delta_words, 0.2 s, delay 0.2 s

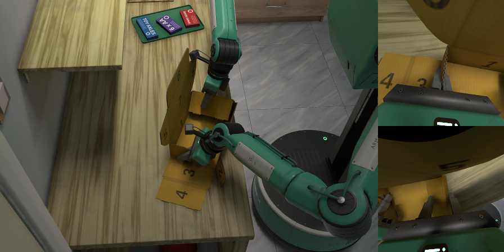R 62 985 904, -25 97 -5, 30 13 94, 39. L -16 1030 707, -62 76 18, 28 0 96, 2. Base. Camera 1048, 0 78 63, 100 0 0

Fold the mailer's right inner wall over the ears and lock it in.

R right 2 down 28 away 4 tipaway 11 cw 1 tipleft 14 close 14 L right 1 down 22 tipright 1 close 2 B500500500
